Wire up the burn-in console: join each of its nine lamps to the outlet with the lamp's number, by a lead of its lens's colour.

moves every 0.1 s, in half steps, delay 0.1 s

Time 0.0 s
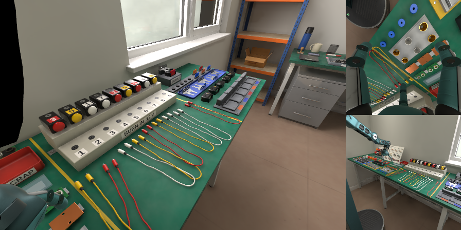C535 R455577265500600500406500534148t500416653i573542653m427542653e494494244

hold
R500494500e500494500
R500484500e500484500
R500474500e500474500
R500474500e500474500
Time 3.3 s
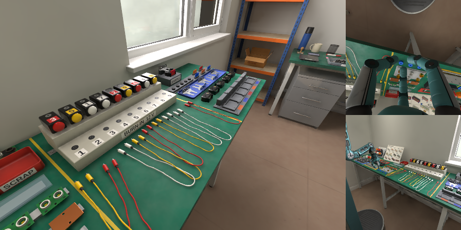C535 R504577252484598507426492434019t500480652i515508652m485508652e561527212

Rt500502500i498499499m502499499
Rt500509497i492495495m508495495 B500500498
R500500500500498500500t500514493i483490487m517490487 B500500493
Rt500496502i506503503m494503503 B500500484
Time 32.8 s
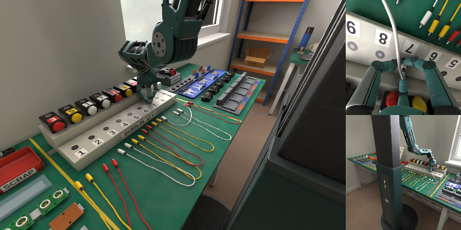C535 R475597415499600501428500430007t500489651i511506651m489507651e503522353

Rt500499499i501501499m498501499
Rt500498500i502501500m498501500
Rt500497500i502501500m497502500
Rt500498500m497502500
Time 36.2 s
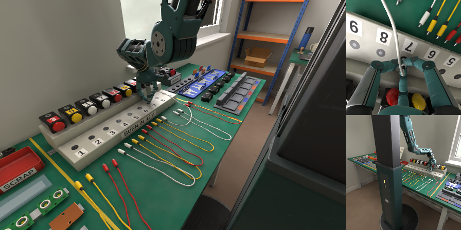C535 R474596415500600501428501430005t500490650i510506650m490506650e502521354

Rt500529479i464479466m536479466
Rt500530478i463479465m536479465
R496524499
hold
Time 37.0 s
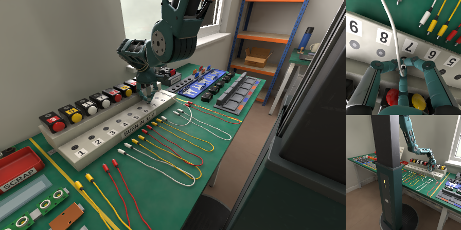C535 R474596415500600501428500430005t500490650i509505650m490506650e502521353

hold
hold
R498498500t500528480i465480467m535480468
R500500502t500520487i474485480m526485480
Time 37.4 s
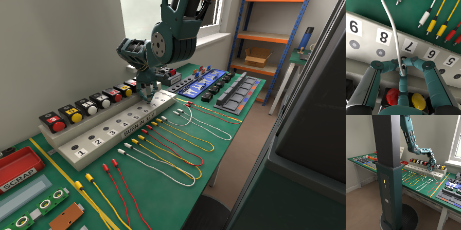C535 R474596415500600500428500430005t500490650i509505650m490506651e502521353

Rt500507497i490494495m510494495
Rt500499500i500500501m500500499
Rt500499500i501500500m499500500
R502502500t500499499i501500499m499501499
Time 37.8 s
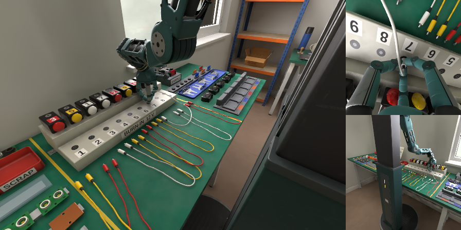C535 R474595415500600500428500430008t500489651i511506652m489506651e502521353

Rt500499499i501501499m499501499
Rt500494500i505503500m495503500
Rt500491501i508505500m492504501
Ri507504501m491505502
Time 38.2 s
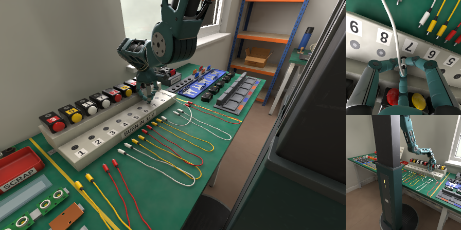C535 R474596415500600500428500430013t500486651i513508651m487508651e502521353

Rt500495501m491505502
R495494503t500498501m491505502
R493464503m491505502
R496432501t500502501i499499501m497502502
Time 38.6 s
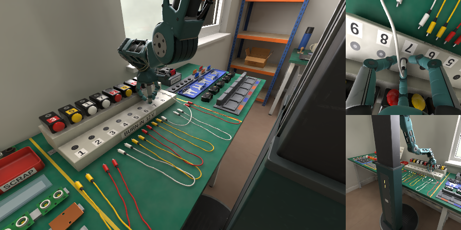C535 R475595415500600500428500430028t500477652i520511652m482511651e503522352

R512424490500506500500t500505500i497498500m502499501
R533438474500514500500i496498500
R552468459500522502500m506497499
R566496449499528504500t500503499i496498499m505497498
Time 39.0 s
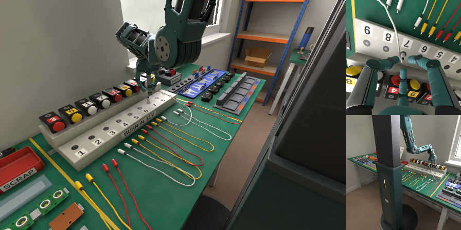C535 R478581412499600501424500435023t500482652i517510652m481511653e508524347

R562526450499532504500t500509496i489493494m512493494
R548550458502532502500t500502499i498499499m502499499
R528572471502528502500t500497502i503502502m498501502
R514578480500524502500
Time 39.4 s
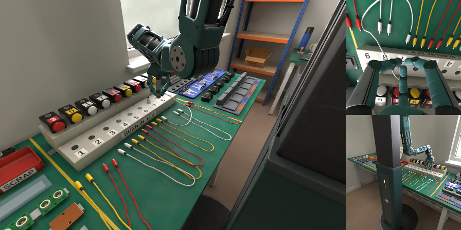C535 R490587403497600502412498452010t500487650i511506650m488507650e515526339

R506554489500516502500t500497501
hold
R500502500
hold
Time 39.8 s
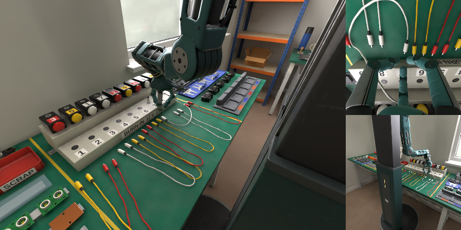C535 R491596401496600503408497461018t500482652i515509652m485509652e515526339

R500502498502500500500
R508508491508502510500
R515516482515506519500
R520520477520508524500
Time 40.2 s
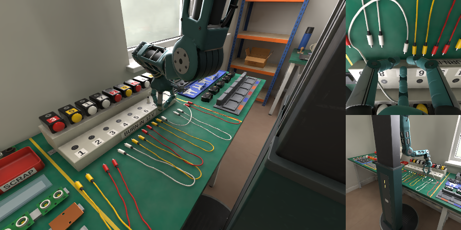C535 R491597400493600505408496461019t500482652i516509652m485509652e516527338

R518518477522508524500
R511518482522508524500
R508520487522508524500
R515522482522510526500
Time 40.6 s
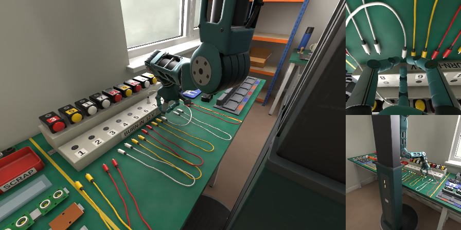C535 R494601396477595520407485465019t500482652i516509653m485509652e525527325

R525522472520508524500
R522520478514506515500
R510518492
R495514503500500500500
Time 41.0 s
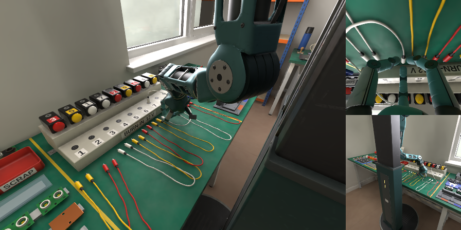C535 R498605393464587534409475468019t500482652i516509653m485509652e530525314

R488510510496500497500
R485506514495500495500
R485502514493500493500
R492500509490500488500
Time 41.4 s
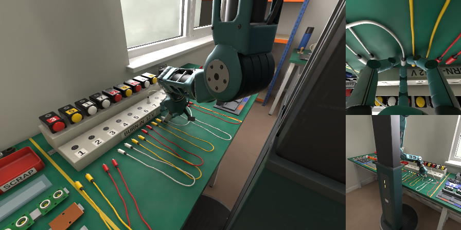C535 R496607394466589532408477468019t500482652i516509653m485509652e528526318

R495500505485500483500
R495502505481500480500
R493504507481500482500
R493504507488500488500
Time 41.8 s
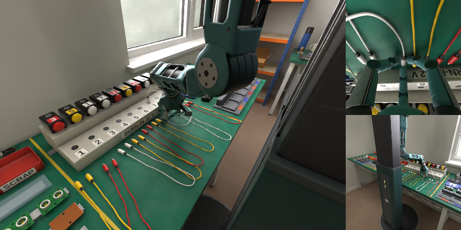C535 R495608395477595522406484470019t500482652i516509653m485509652e524527326

R495504505t500502500i497499500m502499500
R495502503t500504500i496497500m499500500
R497502504502500502500t500504500i495497500
R497502504503500505500t500504500
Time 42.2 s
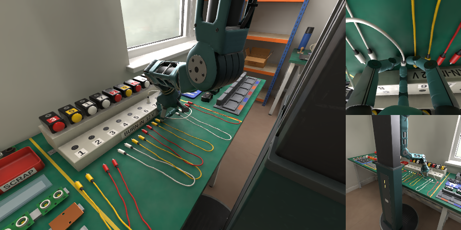C535 R493608397481596519405487471015t500485652i513508653m485508652e522527329

R497502504505500507500t500501499i497498498m503498499
R498498502505500505500t500502498i496498497m505497498
R500496500502500500500
R500494500493500493500m503498499
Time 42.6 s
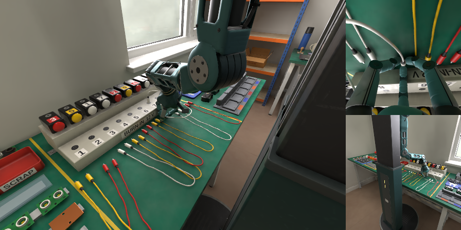C535 R493608397477595522406484470012t500485652i512507652m487508651e523527327

R500492500484500485500m501499499
R500492498480500478500
R502492498478500476500
R502490500478500478500
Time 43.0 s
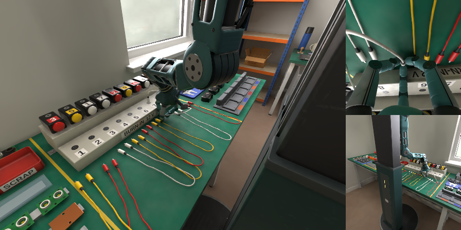C535 R494606396488599512404492472012t500485652i512507652m487508651e518527335

R502490500479500480500
R500494498486500487500
hold
hold
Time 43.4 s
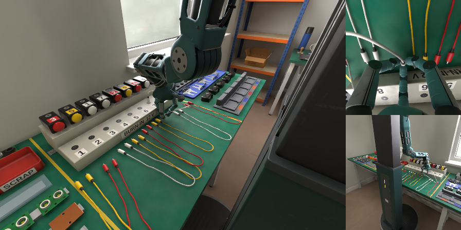C535 R494605396500600500404500472012t500485652i512507652m487508651e514526340

hold
R495458493501486496500
R484420485499470492500
R465406479499464492500
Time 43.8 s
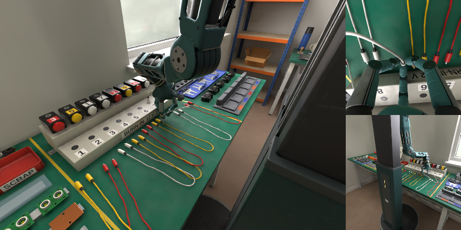C535 R493600395502600500406501466012t500485652i512507652m487508651e515527338

R445416476499464492500t500503499m502498500
R427428476499462492500i496497498m502498499
R416438479498462489500t500504499i496497498m502497499
R410444481498464489500i496497498m502497499
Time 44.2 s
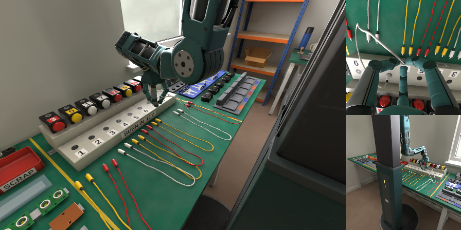C535 R484585391507600501416506446012t500486652i512507652m487507651e514527337

R407450485496466491500i496497498m502497499
R402458490496464491500t500503498i497497498m501498499
R399464498496464491500t500502499i497498499m501498500
R398468502495464493500m501498500
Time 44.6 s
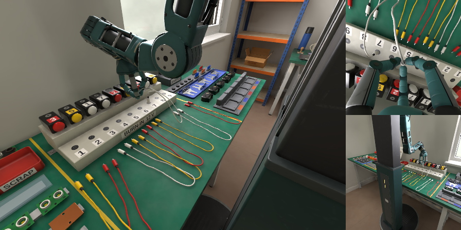C535 R463573388515599502436511424012t500486652i512507652m487507651e498523342

R397472506495466493500i497498499m501498499
R398484514495470493500m501498499
R400496524495474493500i497497498m500498499
R407506532497478495500t500503498i497497498m500498499
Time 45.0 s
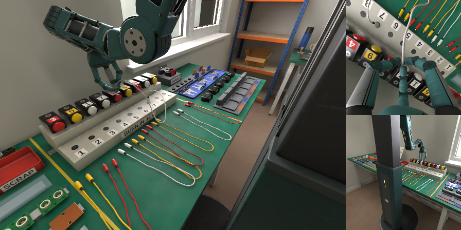C535 R442569390521598502456512411012t500486652i512507652m487507651e480514347

R412512537498482498500t500504498i496497498m501498499
R440518526498488500500i496497498m502497499
R474520511i496496498m502497499
R498518502i496496498m502497499
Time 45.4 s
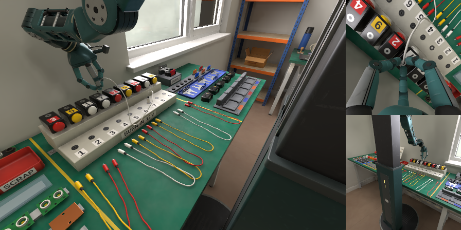C535 R427572396523597503466511406011t500486651i512507652m488507651e467503352

R504508499t500502499i498497498m500499500
Ri498497498m499499500
Ri498497498m499499500
R500502500t500503499i497497499m500499500
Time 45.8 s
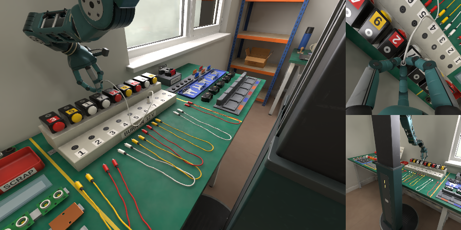C535 R427573396522598503466511406012t500486652i512507652m488507651e467503352

R498504502500500502500i498497499m500498500
R496508501499500506500i497497499m500498500
R496510499499500508500i497497498m500498500
R498510500i497497498m500498500
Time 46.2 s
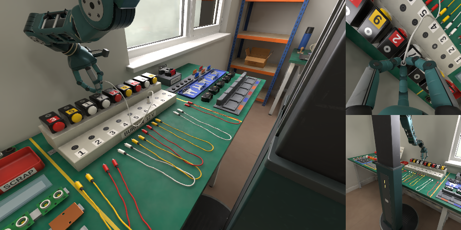C535 R426574396520598503466510406012t500486652i512507652m488507651e468504352

R496506499i497497498m500498499
R492502499500500502500i497497498m500498499
R490502498499500504500i496496498m500498500
R490502498499500508500t500504499i496496498m500498500
